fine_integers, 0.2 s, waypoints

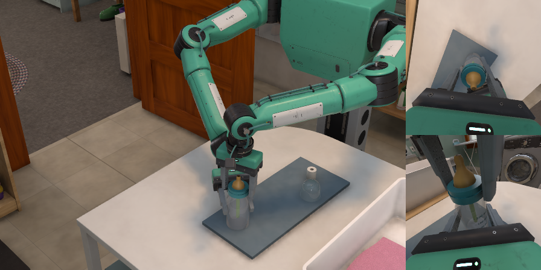R 775 135 74, 64 69 -34, 74 -68 -1, 61. L 773 133 143, 0 -1 -100, 21 -98 1, 67. Base. Camera 1698 809 1065, -63 -54 -55, -64 77 -2
77472,13450,7387,-20605,-8992,-14428,6054,77317,13307,14258,31137,3269,16,6672,0,0,0

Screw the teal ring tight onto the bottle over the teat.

77479,13507,7329,-20639,-9041,-14316,4500,77352,13325,14147,31038,4082,2,6672,-2,1,4
